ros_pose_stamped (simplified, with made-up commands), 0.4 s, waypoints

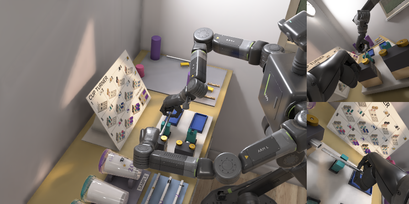R 454 -157 882, -2 -4 -100, 92 -39 0, 0, tips 18 36 105, 19 56 107, 6 45 63, -10 43 55, -22 42 50. L 536 36 917, -16 -52 -84, 18 82 -55, 0, tips 21 -44 80, 17 -51 125, 6 -43 75, -10 -40 67, -22 -39 60. Base. Camera 669 1136 2029, -8 -77 -63, -100 6 6
right_pose: {position: {x: 0.4538, y: -0.1569, z: 0.8818}, orientation: {x: 0.835, y: 0.550, z: -0.019, w: 0.012}}
right_gripper: {position: 0.0000}
right_thumb: {thumb_x: 0.0178, thumb_y: 0.0363, thumb_z: 0.1051}
right_index: {index_x: 0.0186, index_y: 0.0561, index_z: 0.1074}
right_middle: {middle_x: 0.0065, middle_y: 0.0447, middle_z: 0.0627}
right_ring: {ring_x: -0.0103, ring_y: 0.0428, ring_z: 0.0554}
right_little: {little_x: -0.0222, little_y: 0.0417, little_z: 0.0505}
left_pose: {position: {x: 0.5362, y: 0.0360, z: 0.9170}, orientation: {x: -0.109, y: -0.952, z: 0.281, w: 0.051}}
left_gripper: {position: 0.0000}
left_thumb: {thumb_x: 0.0210, thumb_y: -0.0442, thumb_z: 0.0804}
left_index: {index_x: 0.0167, index_y: -0.0507, index_z: 0.1253}
left_middle: {middle_x: 0.0059, middle_y: -0.0434, middle_z: 0.0746}
left_ring: {ring_x: -0.0097, ring_y: -0.0403, ring_z: 0.0665}
left_little: {little_x: -0.0224, little_y: -0.0387, little_z: 0.0601}
base: {forward: 0.0000, left: 0.0000, turn_left: 0.000}

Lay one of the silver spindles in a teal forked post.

right_pose: {position: {x: 0.4581, y: -0.1493, z: 0.8783}, orientation: {x: 0.835, y: 0.550, z: -0.020, w: 0.012}}
right_thumb: {thumb_x: 0.0208, thumb_y: 0.0553, thumb_z: 0.0950}
right_index: {index_x: 0.0236, index_y: 0.0361, index_z: 0.0914}
right_middle: {middle_x: 0.0065, middle_y: 0.0448, middle_z: 0.0627}
right_ring: {ring_x: -0.0106, ring_y: 0.0422, ring_z: 0.0559}
right_little: {little_x: -0.0218, little_y: 0.0417, little_z: 0.0504}
left_pose: {position: {x: 0.5346, y: 0.0355, z: 0.9021}, orientation: {x: -0.108, y: -0.955, z: 0.273, w: 0.054}}
left_thumb: {thumb_x: 0.0211, thumb_y: -0.0444, thumb_z: 0.0799}
left_index: {index_x: 0.0168, index_y: -0.0510, index_z: 0.1244}
left_middle: {middle_x: 0.0062, middle_y: -0.0434, middle_z: 0.0754}
left_ring: {ring_x: -0.0096, ring_y: -0.0401, ring_z: 0.0671}
left_little: {little_x: -0.0228, little_y: -0.0386, little_z: 0.0608}
base: {forward: 0.0000, left: 0.0001, turn_left: 0.000}
